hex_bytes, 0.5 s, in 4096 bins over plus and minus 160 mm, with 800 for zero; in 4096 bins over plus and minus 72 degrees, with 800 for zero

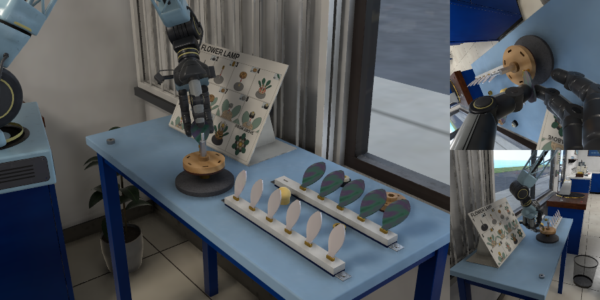R -82 496 1338, 16 77 -62, -9 64 77, 0, tips 0 -1 171, 30 50 178, 0 20 177, -30 50 178. Base. Camera 640, -1 40 92, 100 3 0

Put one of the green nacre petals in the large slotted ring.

81A83F86D7F27F680AFFF800800800800800800800800800800800800800800800
